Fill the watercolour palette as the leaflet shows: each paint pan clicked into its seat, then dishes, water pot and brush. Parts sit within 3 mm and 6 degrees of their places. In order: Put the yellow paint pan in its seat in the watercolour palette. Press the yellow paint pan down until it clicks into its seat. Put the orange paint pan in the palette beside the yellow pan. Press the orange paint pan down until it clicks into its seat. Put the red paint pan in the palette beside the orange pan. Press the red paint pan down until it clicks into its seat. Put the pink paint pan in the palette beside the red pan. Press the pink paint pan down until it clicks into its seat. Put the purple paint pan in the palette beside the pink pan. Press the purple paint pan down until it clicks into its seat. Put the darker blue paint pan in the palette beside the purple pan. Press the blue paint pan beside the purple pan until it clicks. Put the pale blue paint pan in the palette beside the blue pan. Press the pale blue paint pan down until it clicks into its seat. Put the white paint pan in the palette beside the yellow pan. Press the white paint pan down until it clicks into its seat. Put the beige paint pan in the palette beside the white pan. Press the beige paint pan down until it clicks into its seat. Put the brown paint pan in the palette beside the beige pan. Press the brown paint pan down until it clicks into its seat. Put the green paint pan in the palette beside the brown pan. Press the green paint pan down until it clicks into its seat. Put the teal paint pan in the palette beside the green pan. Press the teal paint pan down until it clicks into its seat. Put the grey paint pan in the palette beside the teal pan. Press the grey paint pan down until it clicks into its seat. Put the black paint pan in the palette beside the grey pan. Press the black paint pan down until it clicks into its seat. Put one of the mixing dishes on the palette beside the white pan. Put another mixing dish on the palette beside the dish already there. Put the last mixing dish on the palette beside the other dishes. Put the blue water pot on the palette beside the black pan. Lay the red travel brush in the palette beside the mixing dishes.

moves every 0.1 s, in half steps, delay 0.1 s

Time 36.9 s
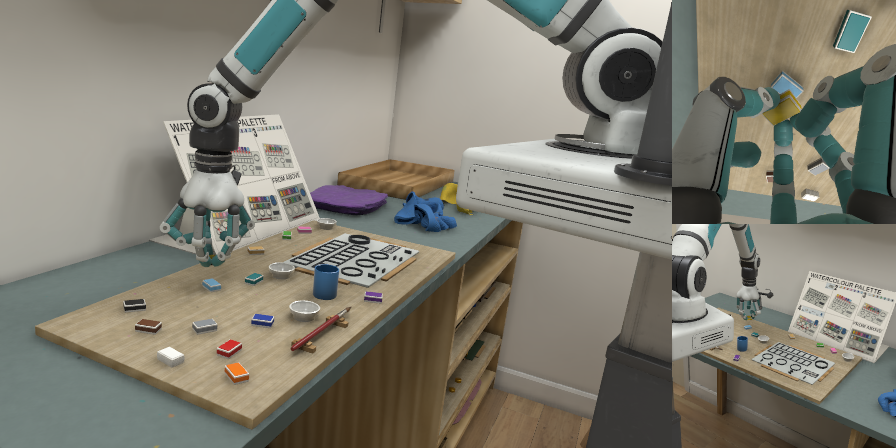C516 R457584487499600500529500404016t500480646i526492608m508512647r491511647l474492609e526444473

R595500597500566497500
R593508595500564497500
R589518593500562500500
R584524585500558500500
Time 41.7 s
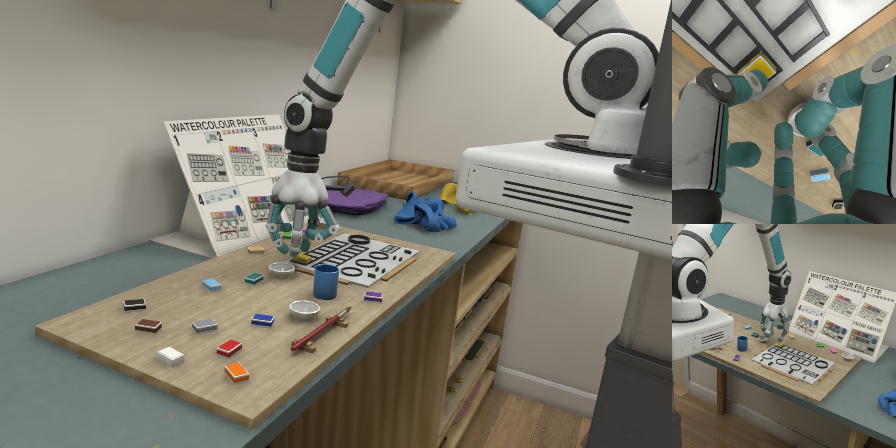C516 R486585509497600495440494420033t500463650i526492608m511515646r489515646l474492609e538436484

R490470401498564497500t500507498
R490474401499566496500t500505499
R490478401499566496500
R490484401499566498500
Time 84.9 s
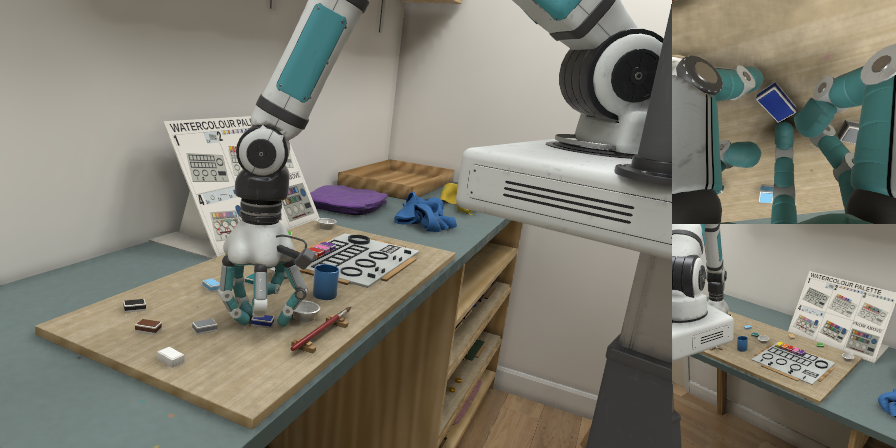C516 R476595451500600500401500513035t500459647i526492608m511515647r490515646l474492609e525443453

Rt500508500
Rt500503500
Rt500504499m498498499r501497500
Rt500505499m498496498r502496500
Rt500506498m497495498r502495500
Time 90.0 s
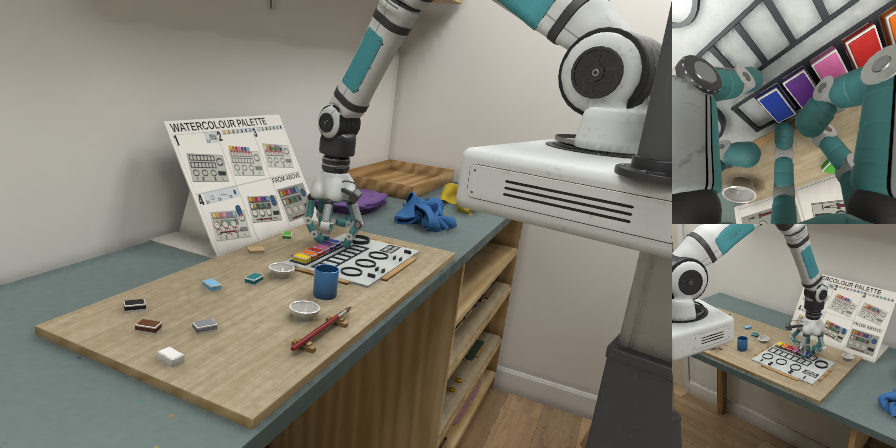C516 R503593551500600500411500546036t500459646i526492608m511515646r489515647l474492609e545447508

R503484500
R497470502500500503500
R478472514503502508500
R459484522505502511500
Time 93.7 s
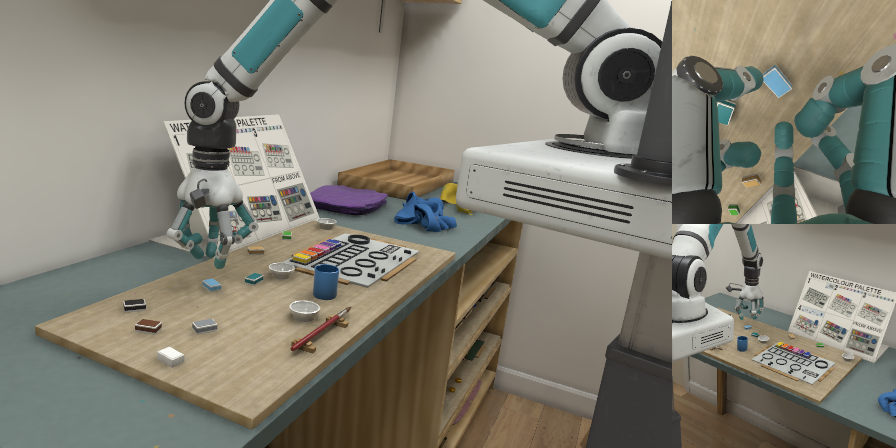C516 R451584484500600500440500580035t500459647i526492608m511515646r489515647l474492609e522450470

R504542502
R501538502500498500500
R503530500
R503520500
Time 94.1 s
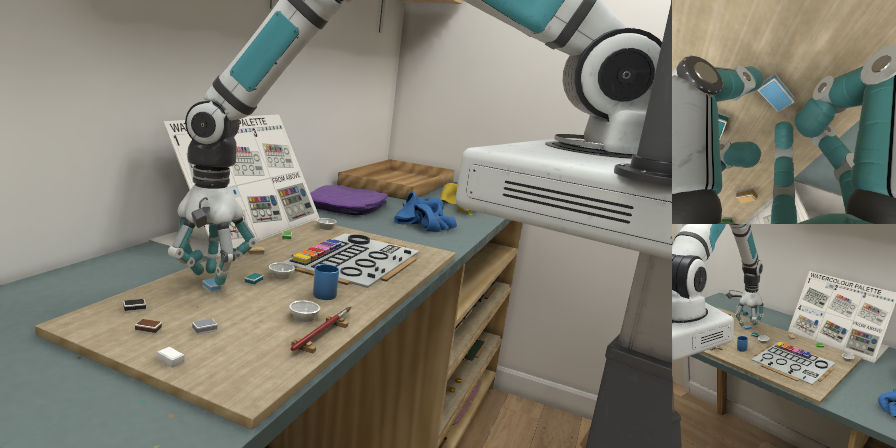C516 R451593484500600500438500579035t500459647i526492608m511515646r489515647l474492609e519455471

R503508500
hold
hold
hold
hold
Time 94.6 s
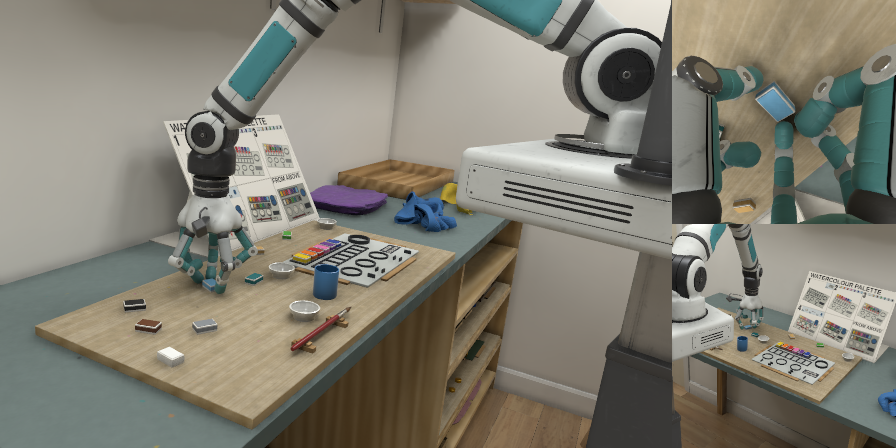C516 R451595484500600500438500579035t500459647i526492608m511515646r489515647l474492609e519456471

Rt500510500m498496500r502497500
hold
Rt500508500m498497500
hold
Rt500504499m498499500r501498499
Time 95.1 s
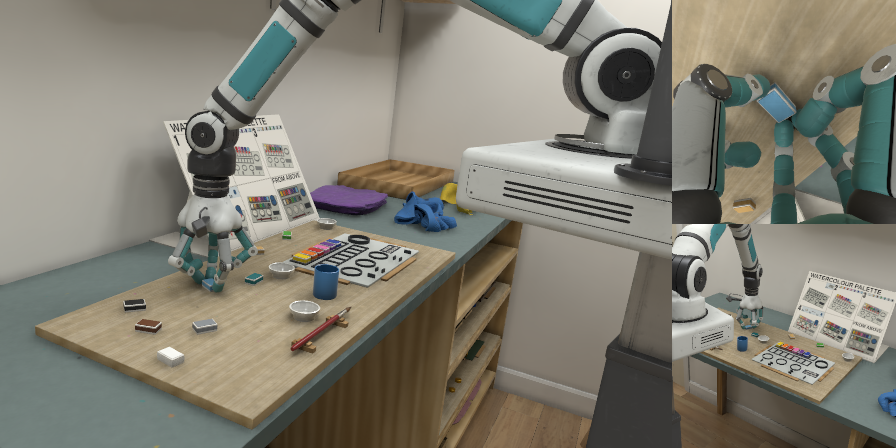C516 R451595484500600500438500579026t500467647i526492608m509512647r491513647l474492609e519456471

Rt500506499m498498500r502497498
Rt500507498m497497500r503496498
Rt500508497m497496499r503496497
Rt500508497m498495498r503495497
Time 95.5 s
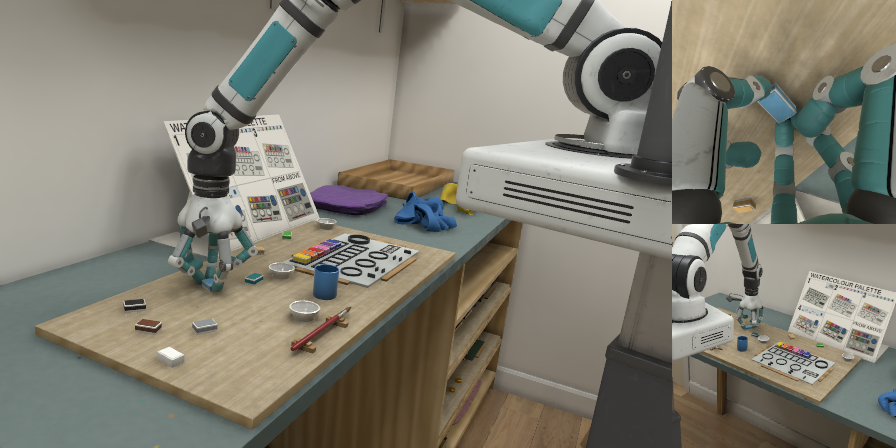C516 R451595484500600500438500579024t500469647i526492608m508512648r492513647l474492609e519456471

Rt500508496m499495497r503494497
hold
hold
R506478505
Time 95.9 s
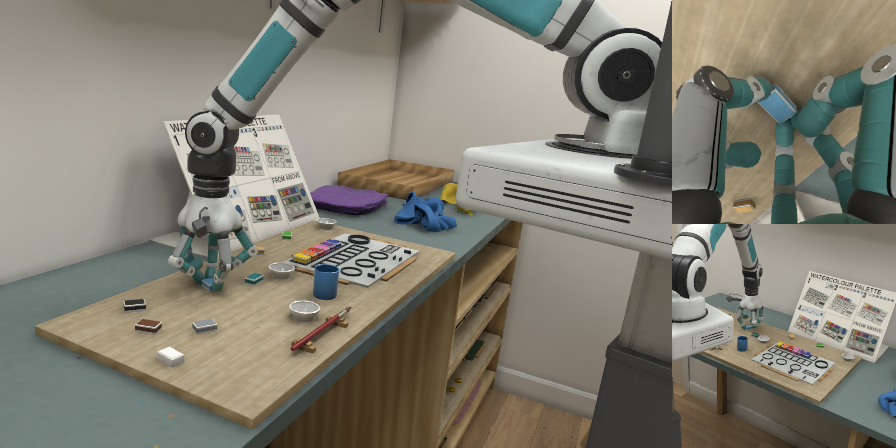C516 R451595484500600500438500579024t500470646i526492608m508512647r492512647l474492609e519456471

R514460512500498500500
R534450540498492501500
R555456569500488500500
R566466588500486500500
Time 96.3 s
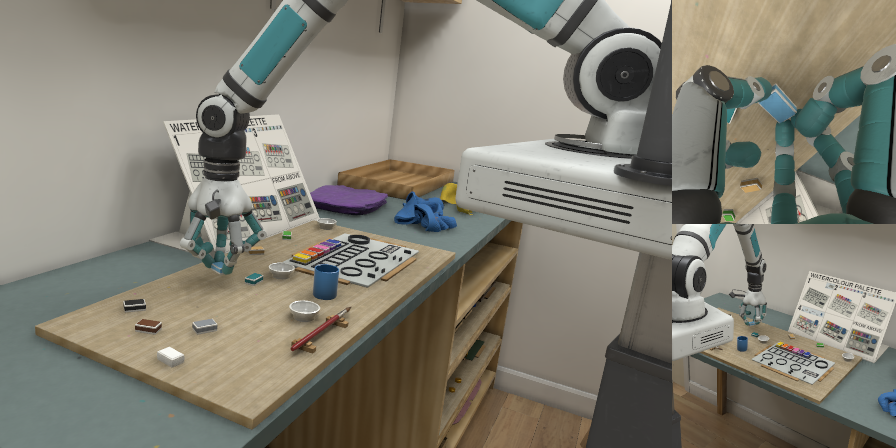C516 R458586492500600500434500575024t500470646i526492608m508512647r492512647l474492609e525448475

R572478593500486500500
R575488594500486500500
R575496594500484500500
R575498597502484499500
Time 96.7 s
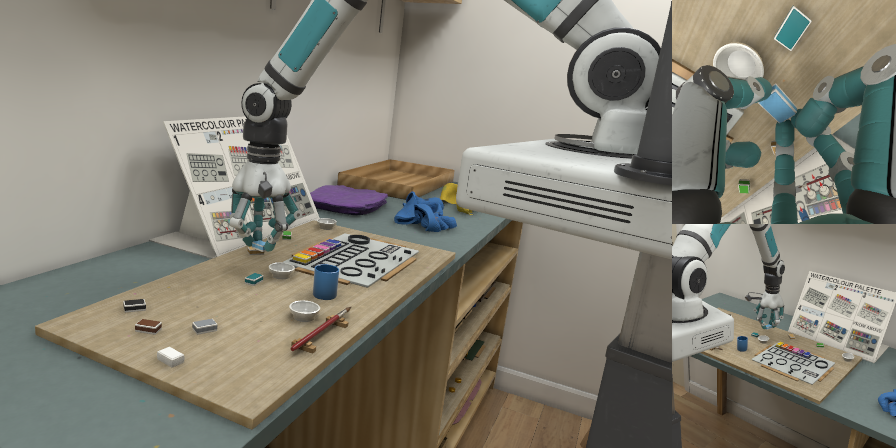C516 R473584513499600499426500568024t500470646i526492608m508512647r492512647l474492609e533442485

R575498597502484499500
R573498595502484499500
R575498597502486499500
R575498597500486500500
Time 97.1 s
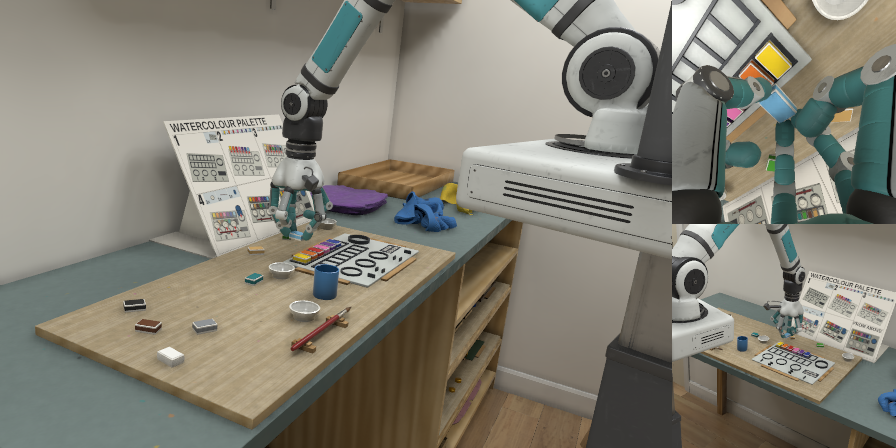C516 R489584534500600500419500558024t500470646i526492608m508512647r492512647l474492609e541441496

R575500594500484500500
R572508589502486499500
R562516579502488499500
R541526554502492499500
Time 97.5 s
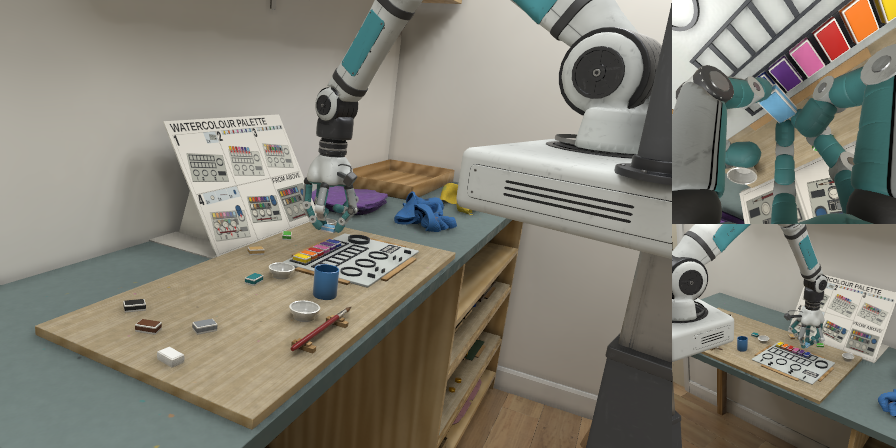C516 R503585551500600499414500550024t500470646i526492608m508512647r492512647l474492609e547442504

R521528526
R507518507501498502500
hold
R503498498502500499500
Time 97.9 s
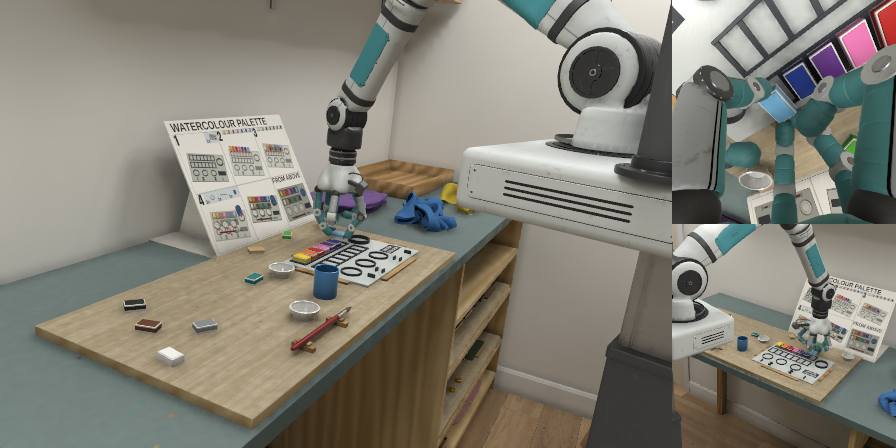C516 R507590557499600499412499547024t500470646i526492608m508512647r492512647l474492609e548446510

hold
hold
R500508500500502500500
R499514498
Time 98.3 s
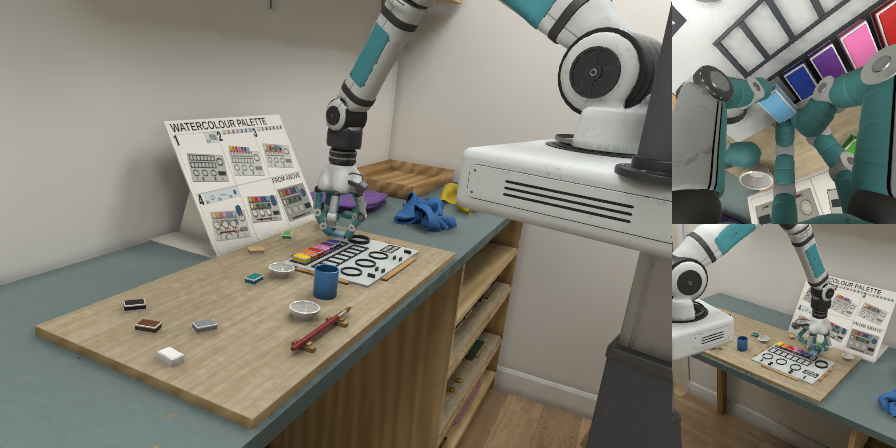C516 R507590557500600500412500548024t500470646i526492608m508512647r492512647l474492609e548447510

R499514498
R500510500
hold
hold
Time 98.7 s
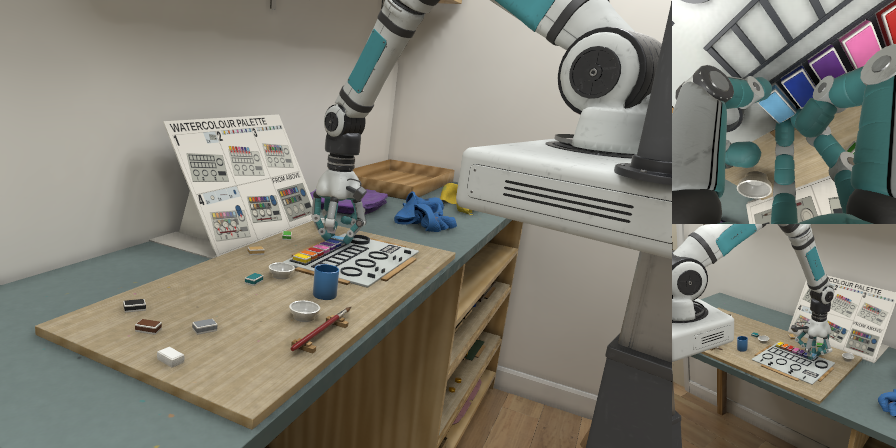C516 R506593557500600500412500548024t500469646i526492608m508512647r492512647l474492609e547448511

hold
Rt500493500m502502500r498502500
Rt500487500m503504500r497504500
Rt500488500m503505500r497505500
Rt500493500m502502500r498503500
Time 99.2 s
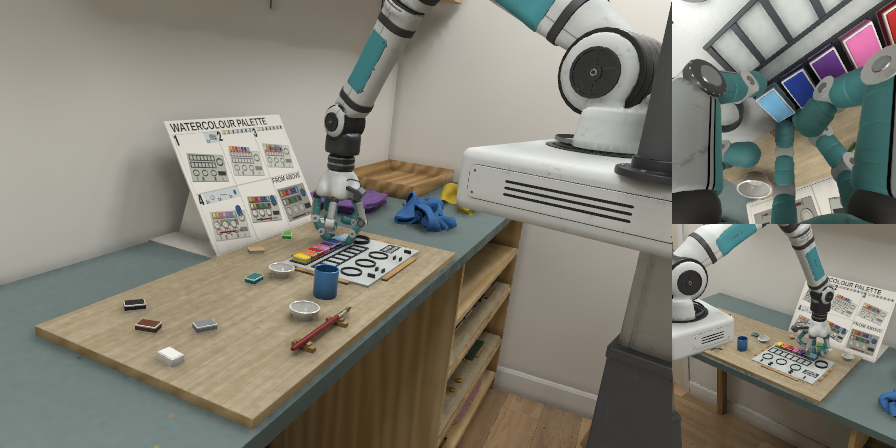C516 R506593557500600500412500548033t500461646i526492608m510514647r490514647l474492609e547448511

Rt500501500m501500500r499500500
Rm500499500
hold
hold
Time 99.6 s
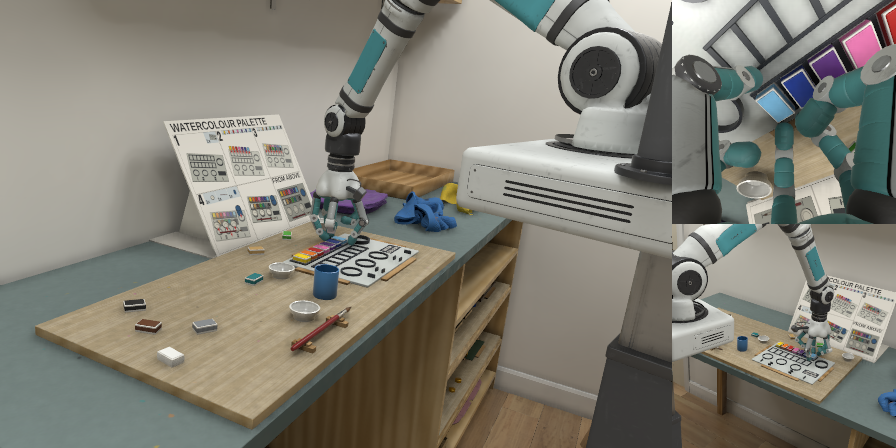C516 R506593557500600500412500548036t500459646i526492608m511515647r489515647l474492609e547448511

hold
R503484500
R498470501500500503500
R478472514503500508500
R460486524505498511500
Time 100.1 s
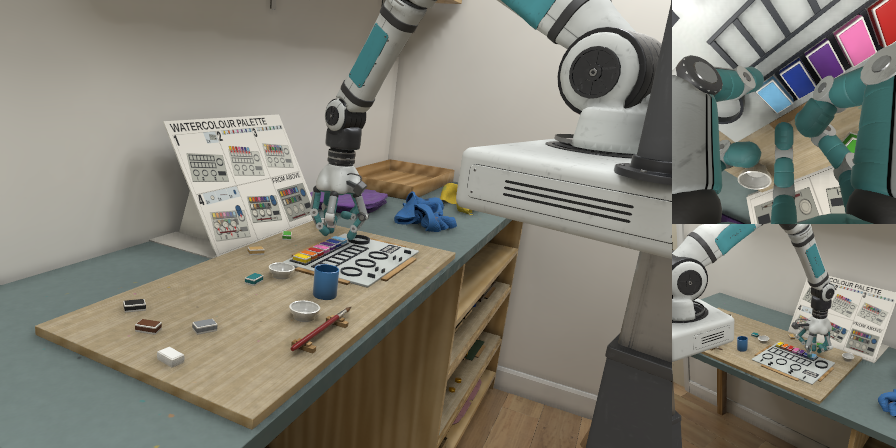C516 R504589558497600501412497548036t500459646i526492608m511515647r489515647l474492609e548446510

R468502518504498509500
R489514505
R502518499
R503518498
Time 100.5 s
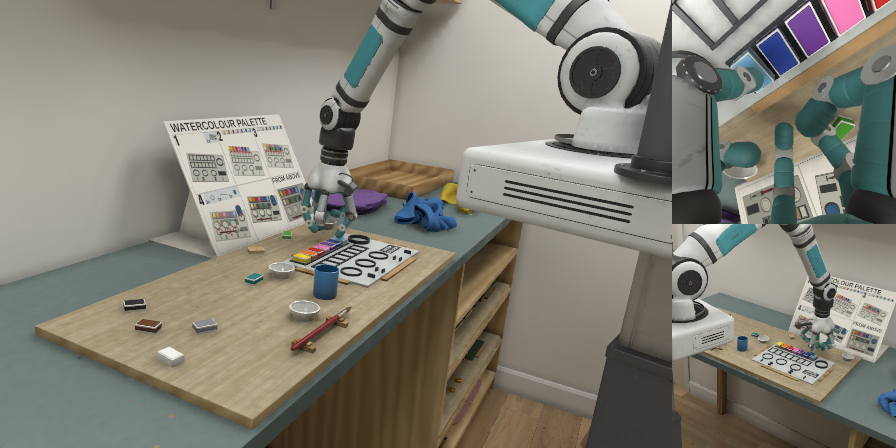C516 R500590560494600503412493548036t500460646i526492608m511515647r489515647l474492609e546448511

R502518499t500499501
Rt500497503
Rt500496504
Rt500496504
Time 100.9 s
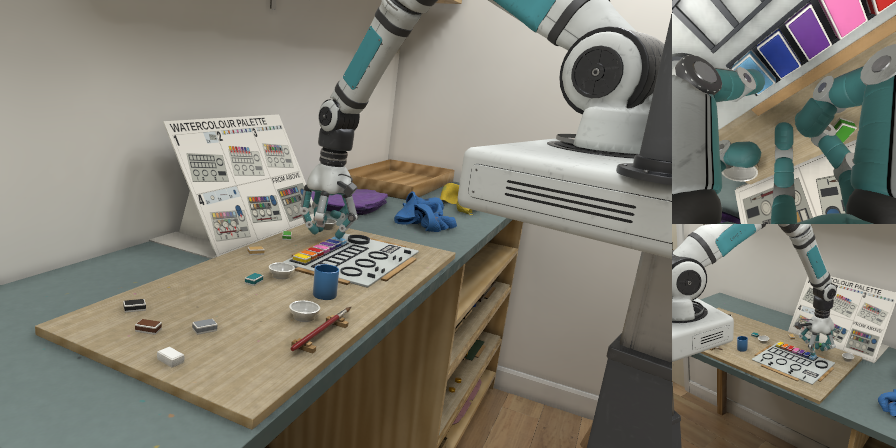C516 R500591560495600502412495548035t500461646i526492608m511515647r489515647l474492609e546449511

R502512499t500495504
R501494494t500494503
R497476482t500493502
R483468443502504503500t500495500
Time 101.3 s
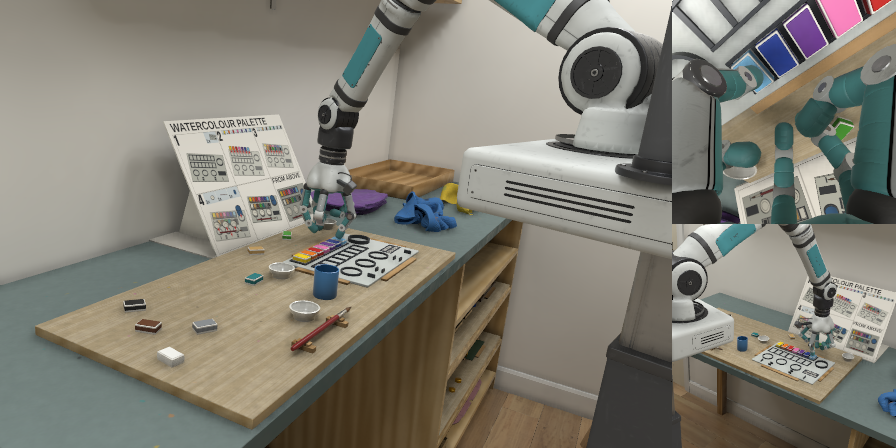C516 R499589559495600502412494547038t500456649i526492608m511515647r489515647l474492609e546447509

R470468403501508502500t500501498
R461478380500508500500t500504498
R458484377499508498500t500504498
R458488377497508500500
